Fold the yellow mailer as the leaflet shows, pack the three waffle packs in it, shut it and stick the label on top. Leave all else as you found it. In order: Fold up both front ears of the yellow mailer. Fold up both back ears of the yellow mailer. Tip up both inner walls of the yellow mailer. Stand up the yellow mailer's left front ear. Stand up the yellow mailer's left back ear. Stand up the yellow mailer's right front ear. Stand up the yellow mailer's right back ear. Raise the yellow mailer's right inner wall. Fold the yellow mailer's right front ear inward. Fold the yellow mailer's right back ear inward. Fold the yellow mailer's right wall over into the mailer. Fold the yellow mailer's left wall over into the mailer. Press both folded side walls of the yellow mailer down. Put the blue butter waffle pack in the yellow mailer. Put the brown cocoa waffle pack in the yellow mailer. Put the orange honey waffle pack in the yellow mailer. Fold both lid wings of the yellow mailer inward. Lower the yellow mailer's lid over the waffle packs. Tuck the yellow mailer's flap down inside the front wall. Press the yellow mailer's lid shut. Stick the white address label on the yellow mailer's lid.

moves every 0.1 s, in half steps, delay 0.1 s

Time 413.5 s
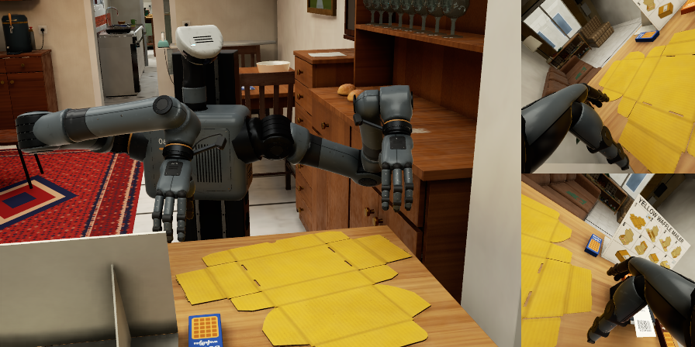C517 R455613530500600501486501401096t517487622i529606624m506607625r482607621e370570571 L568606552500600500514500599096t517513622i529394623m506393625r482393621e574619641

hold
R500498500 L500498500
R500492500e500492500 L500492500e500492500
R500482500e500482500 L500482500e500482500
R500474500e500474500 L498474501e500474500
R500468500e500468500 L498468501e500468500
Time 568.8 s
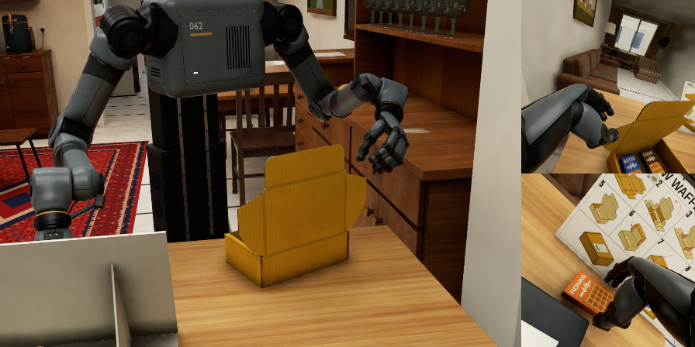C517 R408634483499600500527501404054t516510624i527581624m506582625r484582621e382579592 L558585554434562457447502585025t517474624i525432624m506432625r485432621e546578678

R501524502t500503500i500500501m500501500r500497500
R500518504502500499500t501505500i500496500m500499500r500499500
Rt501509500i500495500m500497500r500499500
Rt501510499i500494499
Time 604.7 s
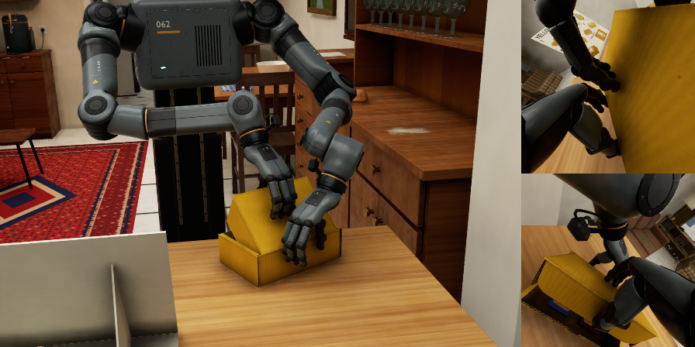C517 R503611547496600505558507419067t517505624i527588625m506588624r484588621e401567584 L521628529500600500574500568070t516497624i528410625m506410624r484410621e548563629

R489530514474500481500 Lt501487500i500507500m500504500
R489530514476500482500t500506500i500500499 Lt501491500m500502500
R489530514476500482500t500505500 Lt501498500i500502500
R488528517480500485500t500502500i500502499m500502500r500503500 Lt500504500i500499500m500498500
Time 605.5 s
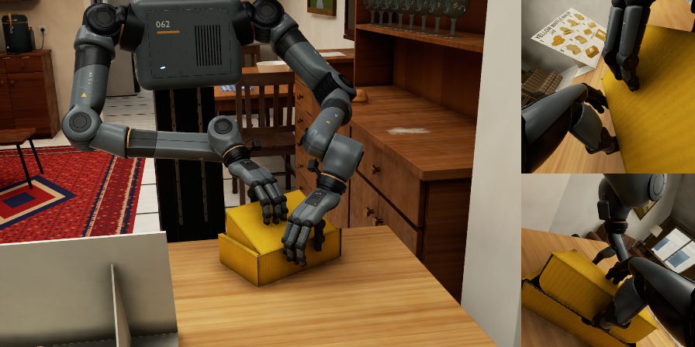C517 R499619554509599487557484420077t517504624i528596625m506597624r483593621e391573591 L521628529500600500574500568063t516492624i527413625m506412624r484410621e548563630

R498522505520500515500i500498500m500496500 Lt501503500i500499500
R499522503519500513500t500498499i500497500m500494500 Lt501504500i500498500m500499501
R499514503m500494501 Lm500499501
R500506500m500494501 Lm500499500
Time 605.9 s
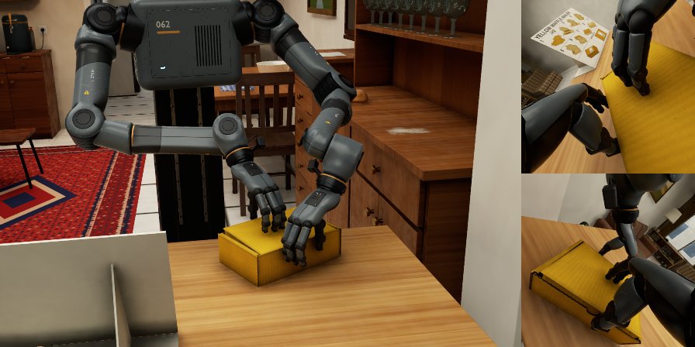C517 R498623555501600499558499419077t517501624i528593625m506596624r483593621e394572589 L521628529500600500574500568069t517495624i527411625m506410625r484410621e548563630

R498504501503500501500m500494501
Rm500493501 Lt500501499
hold
R498502501501500502500t500503500i500497500m500494501r500497500 L502494499t500500499i500501500m500503500r500502500
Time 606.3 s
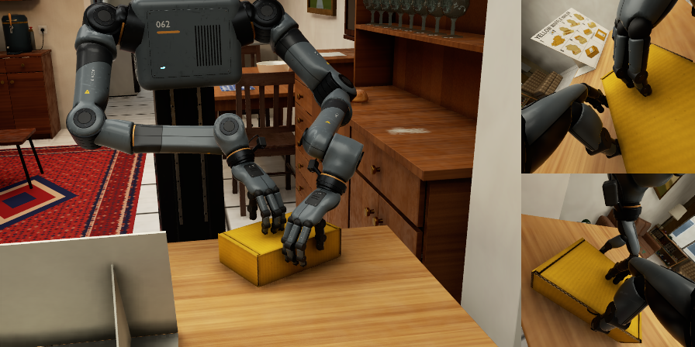C517 R498622554501600499558499419077t517500623i528593625m506595624r483593621e394572589 L521628529500600500574500568070t517496623i527410625m506410625r484410621e548563630

R494480501500496504500t500509500i499491500m500491500r501492500 L507472497t500494500i499507500m500508500r501508500
R487460500499490507500t500513500i499488500m500488500r501488500 L514446493t500488501i499510500m500512500r501511500
R476464496496480511500t500512500i499488500m500488500r501488500 L514422502t500486501i499510500m500512500r501512500
R465484496494472516500t500511500i499488500m500488500r501488500 L508412518497498499500t500488500i499511500m500512500r501512500
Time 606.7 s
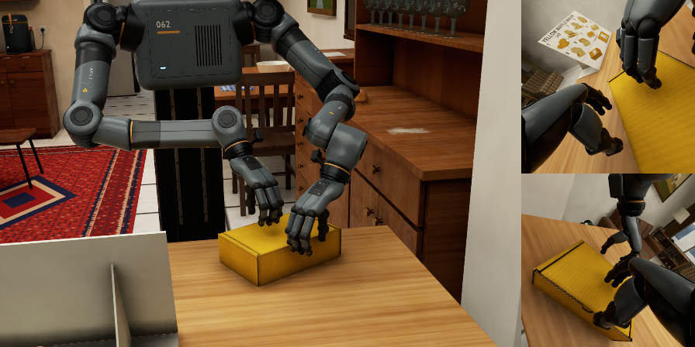C517 R495617554496600498565501424053t517512624i527581625m506583625r484581621e391570586 L524617528500600500574500568050t517486624i527420625m506421625r485421621e551560630

R462494498492468517500t500510500i499489500m500488500r501489500 L487426543489492496500t500491500i499512500m500512500r501512500
R462498498491466518500t500509500i500495500m500495500r500495500 L466446564483486492500t500491500i499506500m500505500r500506500
R461498496491466519500t500502500i500496500m500495500r500496500e468466475 L456464571482484491500t500498500i499506500m500504500r500505500
R461498496493468519500t500502500e468464475 L457474560483486492500t500496500m500502500
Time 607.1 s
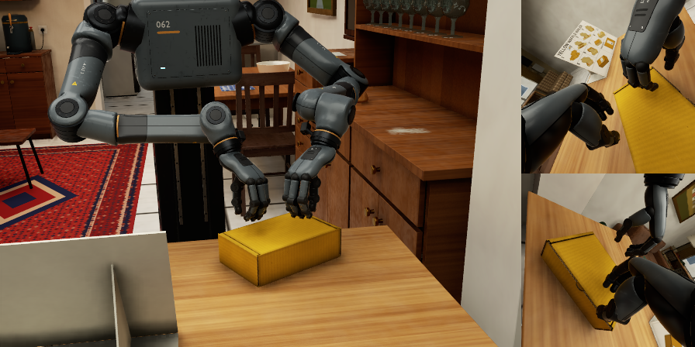C517 R485616553483598487583507444033t517522624i526571625m506572625r485571621e384564582 L518604541507599488567504574029t517477624i526431625m506431625r486432621e559560646

R460498494492468517500i500497500 L473488532t500498499i500504499
R459500497493466519500t501509498i500494499m500497499 L489498510497498499500t501491498i500506498m500503499
R460500494493466519500t500501500i500499500m500499500 Lt500498500i500500499m500501500
R461502496493468519500i500502500 Li500498501
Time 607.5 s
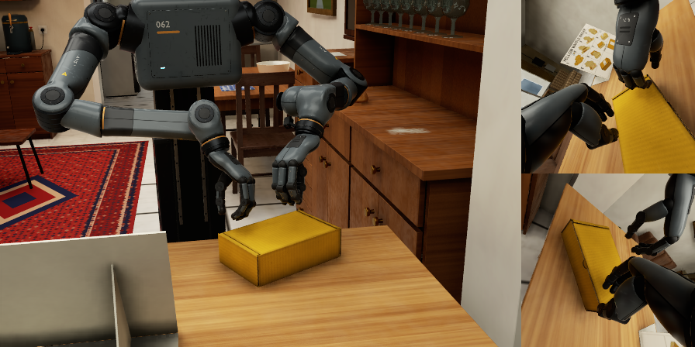C517 R477616552476594478592515463025t517527623i525567624m506569624r485570621e378557578 L515603544509599486565505576020t517471623i525436624m506434624r486433621e559562651

R462500498491468518500 Lm500499500
R460498499491468518500
R459498497493468519500
R459500497493468519500
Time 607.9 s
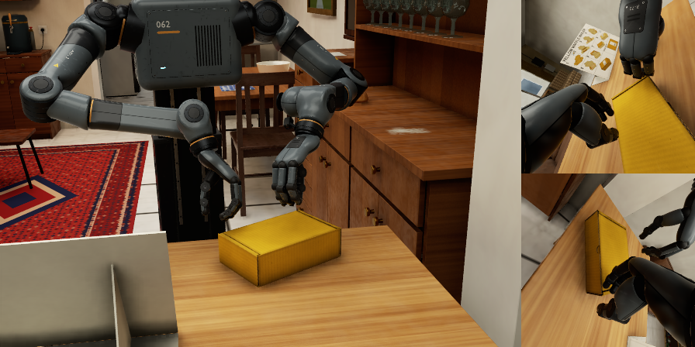C517 R467615551470588464595528488030t517523624i526570625m506570625r485570621e372550576 L515603544509599486565505576024t517473624i525432625m506433624r486433621e559562651

R459500497493466519500
R460500499493466519500
R459500497491468518500
R458500500491468518500
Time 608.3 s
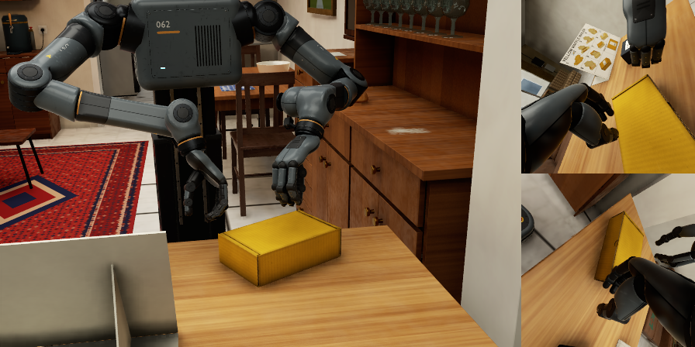C517 R458615550470581450591540510030t517523624i526570625m506570625r485570621e367543574 L515603544509599486565505576024t517473624i525432625m506433624r486433621e559562651

R457500498491468519500 L500500500
R459500497493468519500
R459500497493468519500
R456500496492468517500e480466500
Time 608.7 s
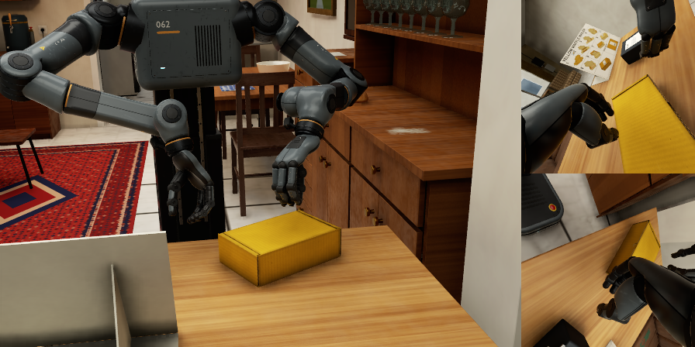C517 R451615549472575440582551526030t517523624i526570625m506570625r485570621e362537574 L515603544509599486565505576024t517473624i525432625m506433624r486433621e559562651

R457500498492468517500e478464501
R457500498491466519500
R457500498491466519500
R456500496491468518500
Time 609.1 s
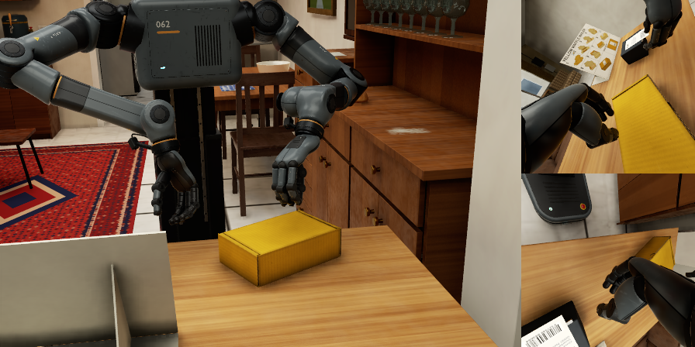C517 R441614548480567429565563541030t517523624i526570625m506570625r485570621e357530575 L515603544509599486565505576024t517473624i525432625m506433624r486433621e559562651

R456500496492468517500
R456500496493468519500
R456500496491468519500
R456500496491468519500
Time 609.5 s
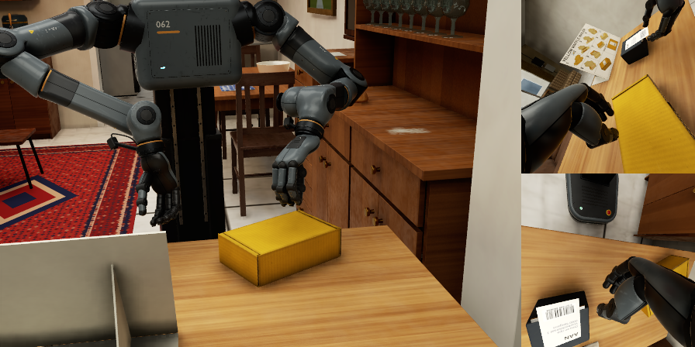C517 R431614547491560420542575552030t517523624i526570625m506570625r485570621e352525578 L515603544509599486565505576024t517473624i525432625m506433624r486433621e559562651

R456500496491468518500
R456498496492468517500
R456500496493468519500
R456500496491466519500
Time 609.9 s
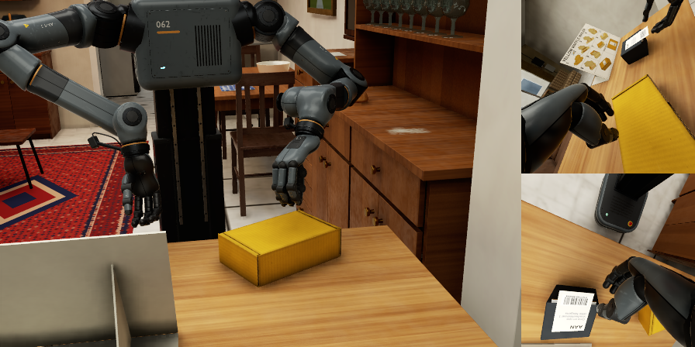C517 R423614546502555417521581554030t517523624i526570625m506570625r485570621e347520581 L515603544509599486565505576024t517473624i525432625m506433624r486433621e559562651

R456500496491466518500
R455498494491468518500
R455498494491468518500
R458500495492470517500
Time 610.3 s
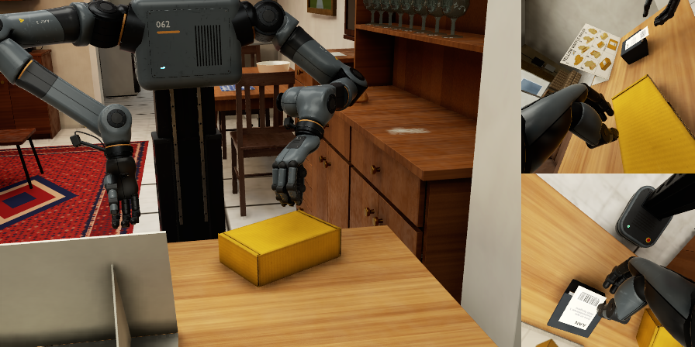C517 R413613545518550416493586550030t517523624i526570625m506570625r485570621e342515586 L515603544509599486565505576024t517473624i525432625m506433624r486433621e559562651

R474500497496482511500
R491500500
hold
R500500500500500500500
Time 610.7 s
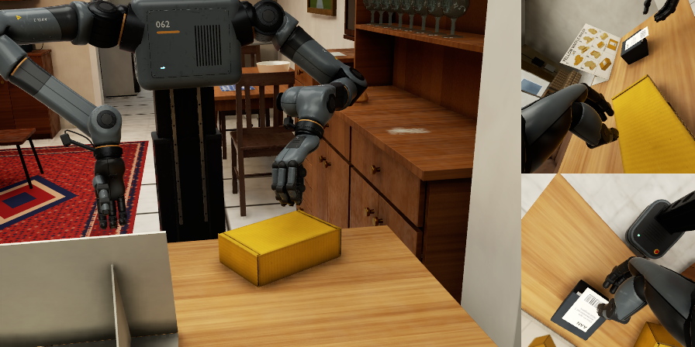C517 R411614544521550416488587549030t517523624i526570625m506570625r485570621e340514588 L515603544509599486565505576024t517473624i525432625m506433624r486433621e559562651

R500500500
R500504500
R503522492
R506538480t500503500i500498500m500497500r500497500
